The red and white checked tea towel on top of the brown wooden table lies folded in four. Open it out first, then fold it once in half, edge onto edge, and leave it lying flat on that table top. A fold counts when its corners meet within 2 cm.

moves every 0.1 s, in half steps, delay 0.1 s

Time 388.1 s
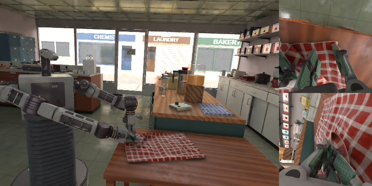C512 R503624489592531526470595491002e354575480 L490631510503599490468510594042e462603608

L490500515
L491500513
L493500512
L492500510
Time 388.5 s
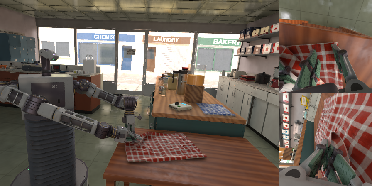C512 R503624489592531526470595491002e354575480 L488631512504599490468511594042e462602612

L494500508
L495500505
hold
hold
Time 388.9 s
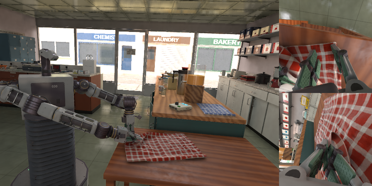C512 R503624489592531526470595491002e354575480 L487632514504599490468511594042e462602614

hold
L496494501498500499500
L494490502496500499500
L493478504493500498500
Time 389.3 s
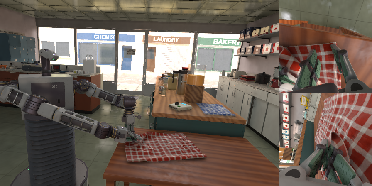C512 R503624489592531526470595491002e354575480 L487631514504599489468512594042e462602614

L487466507488500495500
L477468516486500495500
L467476523486500495500
L464488522491502496500
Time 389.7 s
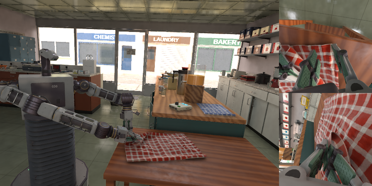C512 R503624489592531526470595491002e354575480 L484626517507598481468520593042e461598621

L467498517496502499500
L480500509498500501500
hold
hold
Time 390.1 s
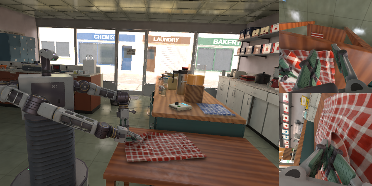C512 R503624489592531526470595491002e354575480 L479626519508597477469524592042e460594629

L498498501
hold
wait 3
L498498501
hold
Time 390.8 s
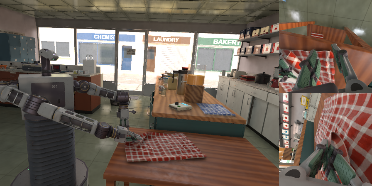C512 R503624489592531526470595491002e354575480 L479626519508597477469524592042e460594629

hold
hold
R489490513499508502500 L504486524e488520509
R482486525500516506500 L513476548e477526525
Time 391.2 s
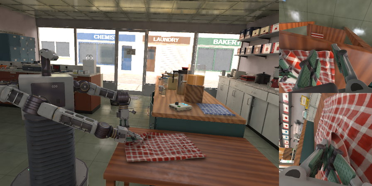C512 R503624489592531525470595492002e354575480 L479626519508597477469524592042e460594629

R477482531498520509500 L516474560e474522534
R479484530499520511500 L516474560e476514533
R480488532499520511500e503466503 L515476558e479508530
R477492537499522513500e501484502 L519476555e480512526
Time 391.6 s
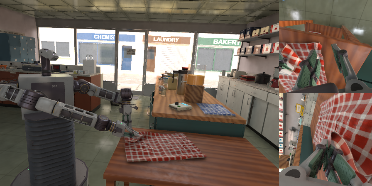C512 R499621496592537512463593496002e352566476 L483621532508597477469525592042e454599635

R472500544500524515500e503502503 L524480552e480518518
R472506551500526515500e507516511 L528482551e481518513
R473512555500528515500e511532520 L527486547e485512512
R474516552500526515500e515544525 L522488538e491498515
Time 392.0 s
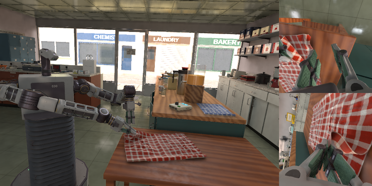C512 R494622505588547495453588503002e351566475 L488617542508597477469525592042e449604640

R477518545501522512500e513548527 L514490523e497492513
R482518534503518510500e511544528 L505494511e502494506
R488514524502512506500e510536524 L499496502
R490510517501508504500e507528519
